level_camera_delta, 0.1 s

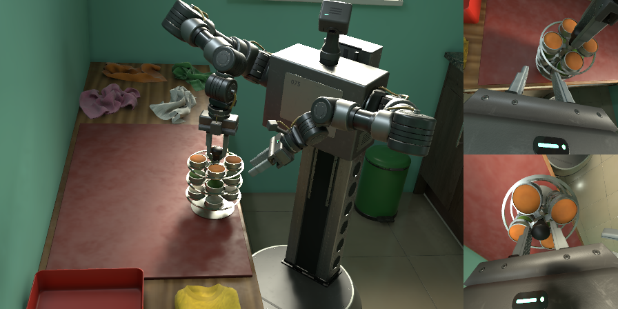R 19 865 1510, 0 100 0, 98 0 -20, 37. L 131 862 1424, -70 71 7, 10 0 99, 48. Base. Camera 1083, 4 50 86, 100 -8 0

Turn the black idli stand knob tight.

R500502500500499500502 L500500500 B500500500
